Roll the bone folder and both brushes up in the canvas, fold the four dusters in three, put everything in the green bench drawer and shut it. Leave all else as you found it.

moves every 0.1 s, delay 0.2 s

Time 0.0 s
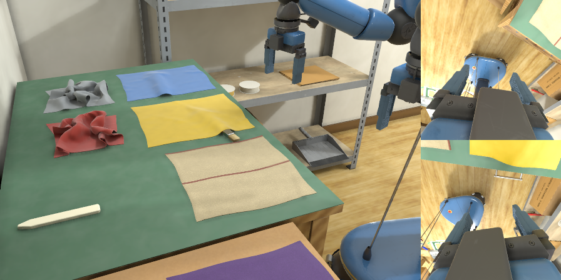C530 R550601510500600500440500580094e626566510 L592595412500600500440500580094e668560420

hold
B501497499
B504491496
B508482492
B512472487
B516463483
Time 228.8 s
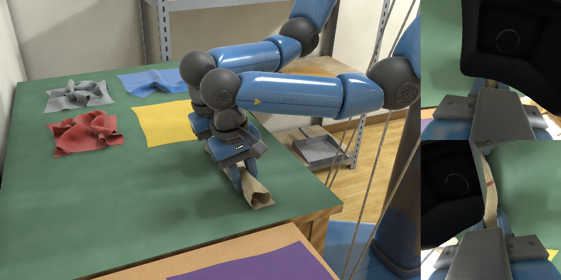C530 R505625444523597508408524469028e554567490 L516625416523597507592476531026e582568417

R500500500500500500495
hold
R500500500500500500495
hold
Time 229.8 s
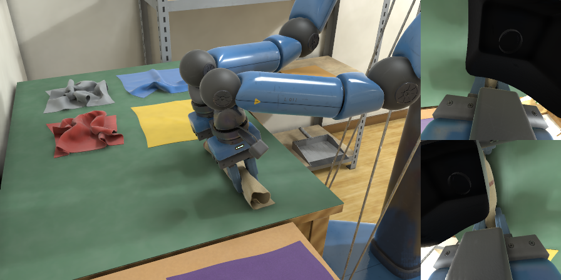C530 R505625444522597507408523469022e554567490 L516625416522597507592477531026e582568417

R500502500496500514500 L500501500495501514500
R499502500495501514500 L499501500496500514500
R498502499495501513504 L499501499496500513500
R498502499496501513500 L499501499495501513500
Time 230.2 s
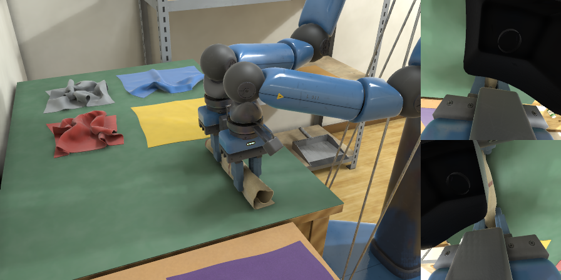C530 R506624444503600501405503468022e562572495 L516625416503600501595497532027e592574418

R499501500496501514500 L499501500495501513500
R499501500495500514500 L500500500496500513500
R499502499495500514500 L500500500496500514500
R499501500495501514500 L499500500495500514500
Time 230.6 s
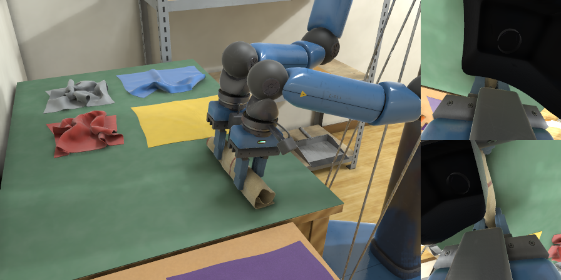C530 R506624444483598495407483469022e571576501 L516624416483598495593518531026e603577419

R499501500495501514500 L499499500495500513500
R498501500495501513500 L500498500496500513500
R499500499495501513500 L500497500496500513500
R499499499495501514500 L500498500495500513500
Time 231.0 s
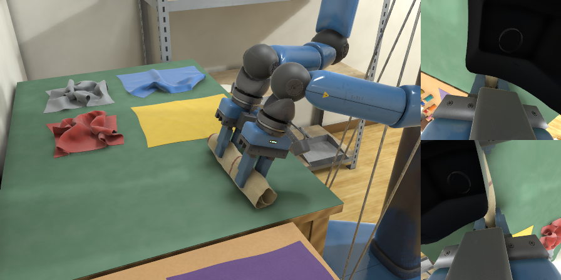C530 R506623444464593488412462470022e579579508 L516624416464592488588538530026e615580420

R500499500495501514500 L500498500495500513500
R500498500495500513500 L501497500495500513500
R500497500496500513500 L501497501495500514500
R500498501496501513500 L501498500496500514500
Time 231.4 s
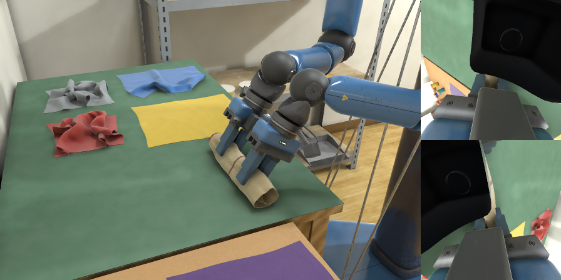C530 R505623444446583482422444474022e587581515 L516623416447583482578556526026e625581419

R501498501495501513500 L501498500496500513500
R501498501495501514500 L501497500495500513500
R501498500495501514500 L501497500495500513500
R501498500495500513500 L502498501496500513504
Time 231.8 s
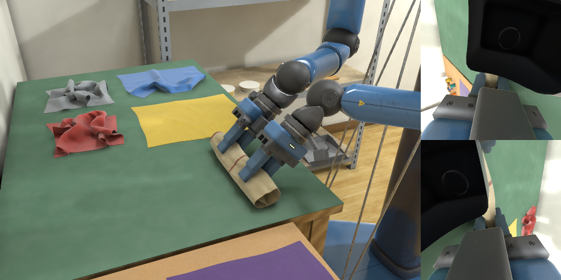C530 R506622444433571478433430477022e592581522 L516622416433571478567571523026e635581418

R501498501495500513500 L502499501496500513500
R502498501496500513500 L502499501496500513500
R502498500496500512500 L502498500496500512500
R501499500497500508504 L501498501497500507500
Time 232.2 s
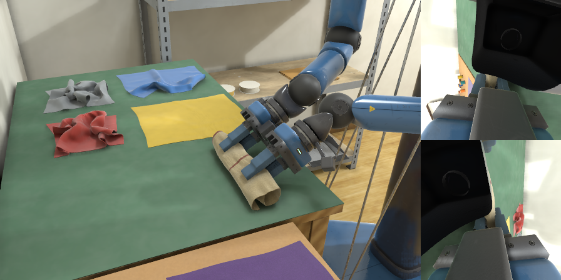C530 R506621444420554474448416483021e595580527 L517621416420554474551584518025e641580417

hold
L500500500500500501500
hold
hold
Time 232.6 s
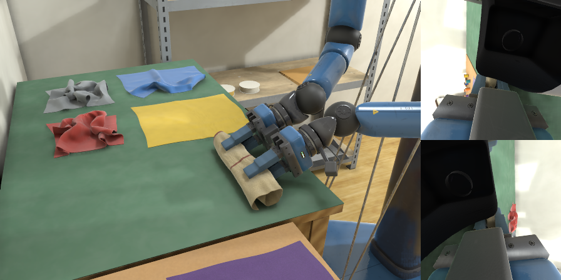C530 R507621445414543472459410486021e596580529 L517621416415544471541590514024e644579416

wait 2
R500498500500500499510 L500498501500500499510
R499497500500500499514 L499497501500500498513
R499497500500499499500 L499496501
R499497500500499498514 L499496500501500498518
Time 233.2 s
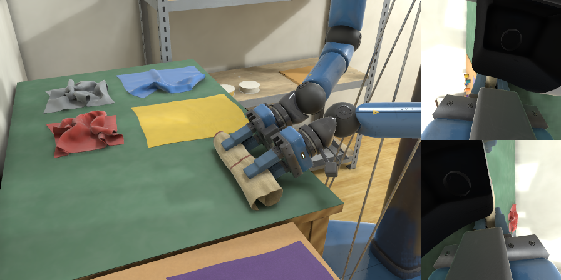C530 R507621444415544472458410486021e596580529 L517621416415544471542590514024e644579416

R501498501502500494500 L500497500502500494500
R502499501503500491506 L501499500503500491506
R502499501504500490500 L502500501504500490500
R502499501504500489505 L503499501504500489506
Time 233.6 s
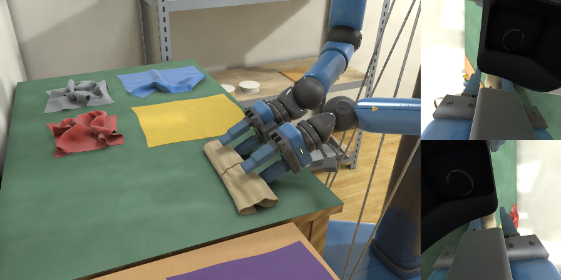C530 R506620445416547471456412485040e596580529 L517619416416547472545588515042e643579416

R503499501504500489500 L503499502504500489500
R504500502504500489507 L503500502504500489506
R504500502504500489500 L504500502504500489500
R505499501503500489507 L505499502504500489507
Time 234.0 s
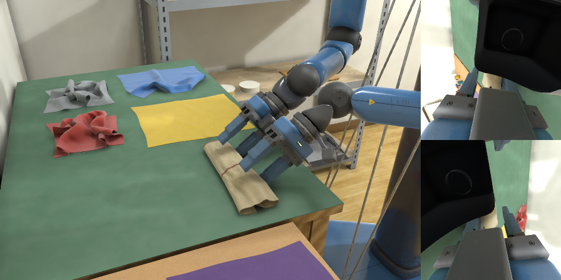C530 R508619445426562475441422480051e595580527 L518619417426563475559578520054e640580417

R506500502504500489500 L505500502503500489500
R506500503504500490504 L505500502503500489505
R506500502504500490500 L507500502504500489500
R507501503504500489503 L508500503504500490500
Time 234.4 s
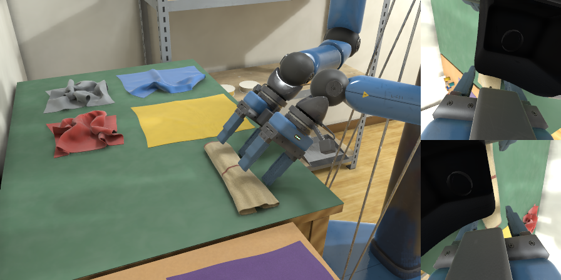C530 R510619446438575479429434476065e593581523 L520619418438575479571566524067e635580418

R508501504504500489500 L508501504504500490500
R509500504504500489500 L509501503504500489500
R510499504503500490500 L510499503503500490500
R511497504503500491487 L511497504503500490489
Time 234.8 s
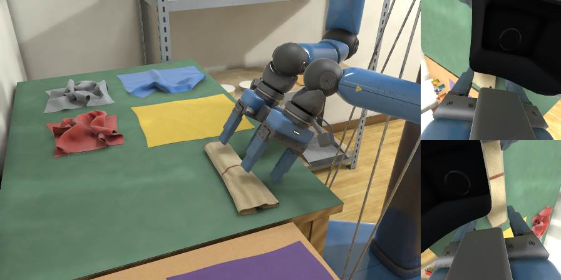C530 R513620447451585483419448472072e590581520 L523619419451585484581552527072e631581419

R511490504503500492500 L511489505503500491500
R511481504503501493476 L511480504503500493478
R512472504502501493500 L512473504502500494500
R512469504502500494500 L512470504502500494500
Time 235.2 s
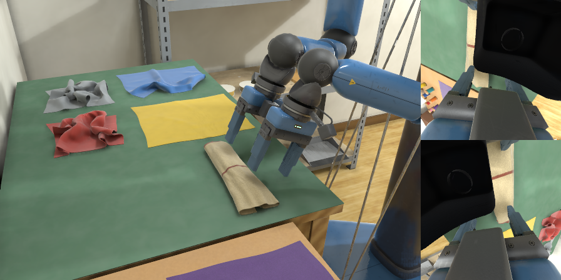C530 R518618449463592487413461470072e588581517 L528617421464592488588538529071e627581419

R508479503 L507479503
R503493501501500499500
hold
L500500500
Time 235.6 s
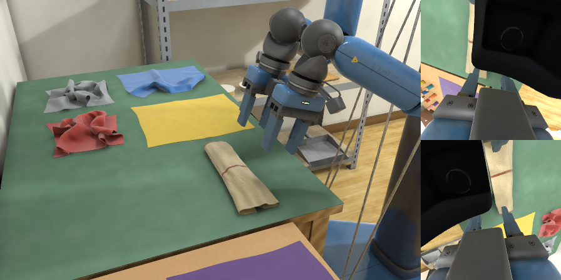C530 R522607450470595489410468470048e586580514 L532607422470595491590531530050e623581420

hold
B501494500
B502484500
B504473500
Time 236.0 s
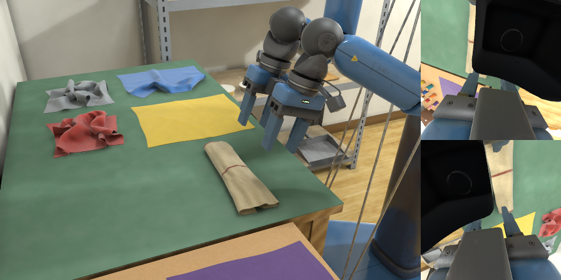C530 R522607450471595490410469470048e586580514 L533606422471595491590531530050e623581420

B506463500
B507453500
B508446500
R499500502 B509442501
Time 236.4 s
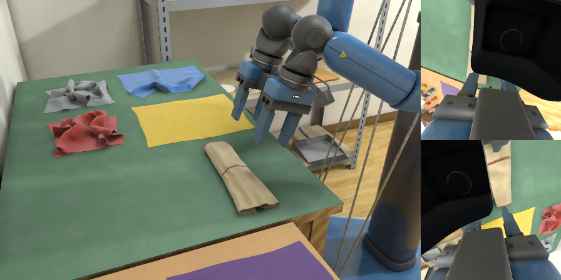C530 R519606457470595491410469470048e581580523 L529606429471595491590531530050e618581429

B509439501
B509438500
B509439500
B508443500
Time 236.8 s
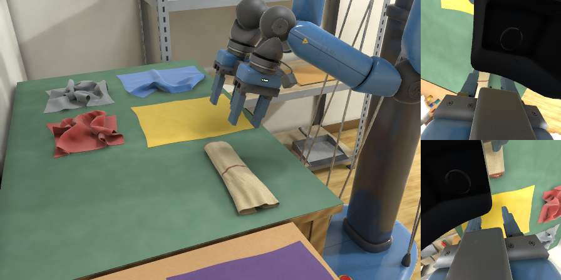C530 R505607482471595490410469470048e568580546 L515606454471595491590531530050e606581451

B507448500
B507454500
B506463501
B504473501
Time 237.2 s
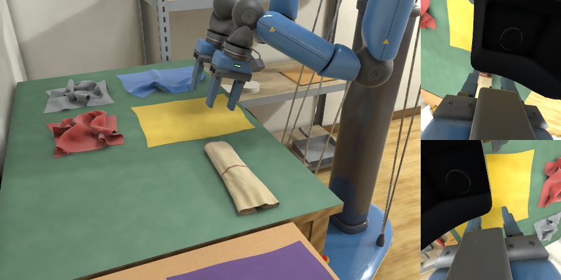C530 R492607505471595490410469470048e556580569 L503606477471595490590531530050e594581474

B502484500
hold
hold
hold
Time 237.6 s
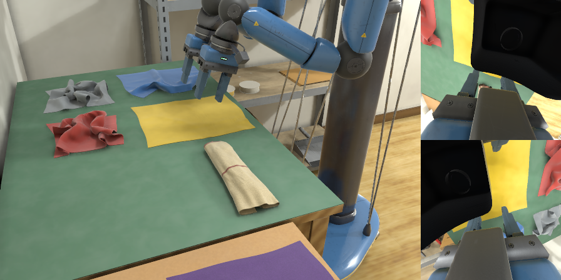C530 R486607517471595490410469470048e550580580 L496606488471595490590531530050e588581485

hold
hold
hold
hold
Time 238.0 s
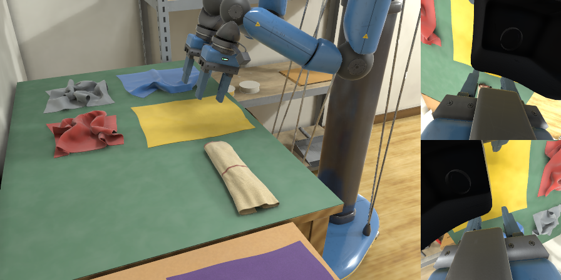C530 R487606515471595490410469469048e550580580 L497606487471595491590531530050e588581485

hold
hold
hold
R504510512502500495494 L507510496502500495494
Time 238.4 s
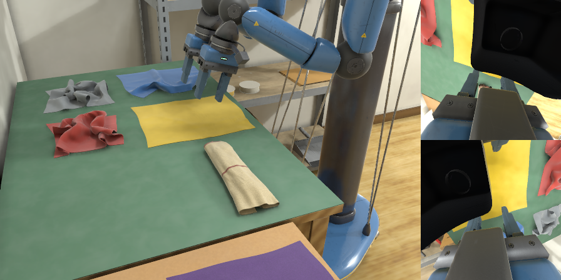C530 R486607516471595490410469470048e550580580 L497606488471595490590531530050e588581485

R507520524504501489489 L514520492504501489488
R508523525504501487500 L516523491504501487500
R507521520504501487490 L514522492504501487488
R506519514504501488500 L510520495504501489500
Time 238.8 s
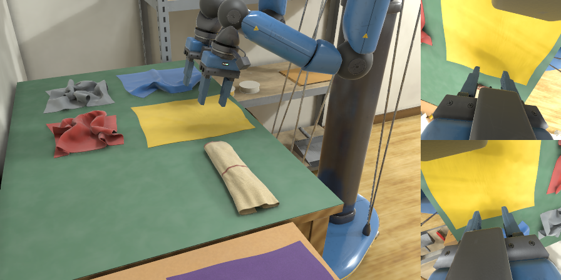C530 R488611521478597493408477469043e551581581 L500611486478597493593522531045e588581485

R504517507504501490500 L506517497503501491500
R503516503503501494500 L504516499502500493500
R501515501501500497500 L501515500501500496500
R500514501500500498500 L500513500
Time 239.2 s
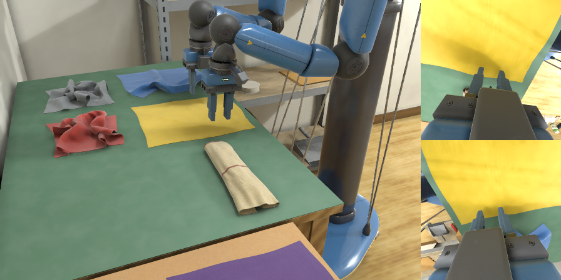C530 R491620527496600498405496470033e550580581 L504620483495600499595505530033e585580485

R500511500 L500511500500500499500
R500506500501500499500 L500507500
R500502500
R500500500500500500500
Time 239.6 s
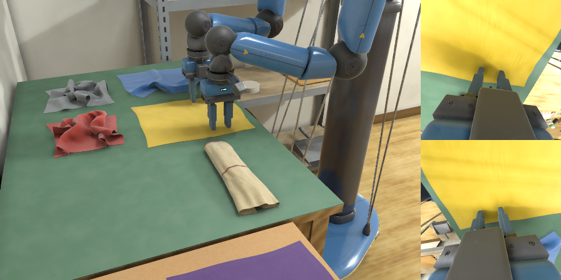C530 R491626528500600499405499470033e549580581 L505626483500600500595500530033e584580485

hold
hold
R500500500 L501500500
R500501500 L500501500
